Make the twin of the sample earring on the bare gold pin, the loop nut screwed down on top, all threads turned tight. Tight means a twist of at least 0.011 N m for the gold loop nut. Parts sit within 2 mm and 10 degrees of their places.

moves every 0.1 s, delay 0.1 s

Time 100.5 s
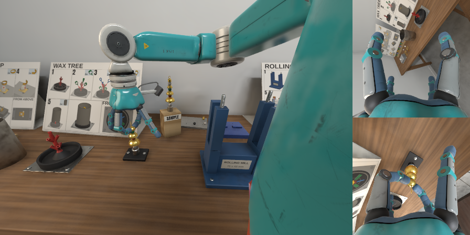C526 R468543326500600500470500405011t500488610i581500620m500513610r425500622e537490352 L402486227483557580592538493126t500573623i573500623m500427623r427500623e407473113 E447526

hold
Rt500502499i502500499m500496498
Rt500501500i501500500m500499500
Rt500498500m500501500
Rt500497500m500503500
Rt500495500m500504500
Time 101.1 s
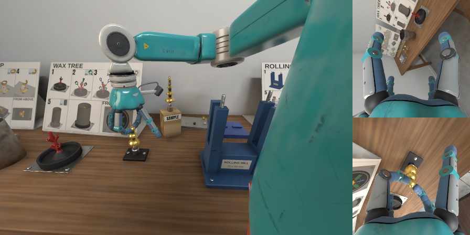C526 R468543326500600500470500405014t500486610i582500620m500514610r425500622e537490352 L402486227483557580592538493126t500573623i573500623m500427623r427500623e407473113 E447526

Rt500494500i504500497m500506500r494500497
R500498500t500495501i509500494m500506501r489500494
Ri511500492m500504501r485500491
Rr486500491
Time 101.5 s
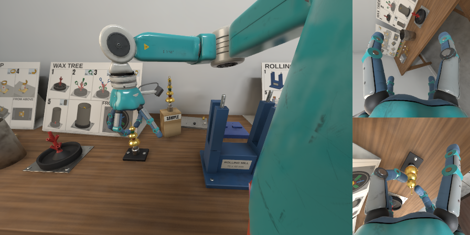C526 R468543326500600500470500405026t500480611i590500614m500520611r414500616e537490352 L402486227483557580592538493126t500573623i573500623m500427623r427500623e407473113 E447526

Ri505500496r489500493
Rr492500495
Ri503500497
R501495499i503500497
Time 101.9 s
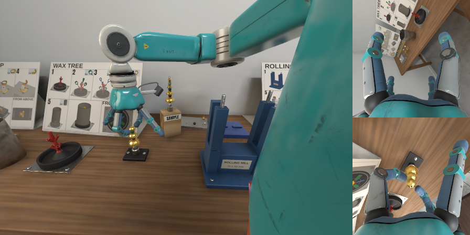C526 R468543326500600500470500405027t500480611i592500612m500520611r405500610e537490352 L402486227483557580592538493126t500573623i573500623m500427623r427500623e407473113 E447526

R501489499i503500497r499500499
R500480499t500501500i504500496m500498499e498487503
R500471500500499500500t500507496i503500497m500490494r500500499
R501462502500498500500t500502500i505500496m500497499r498500498
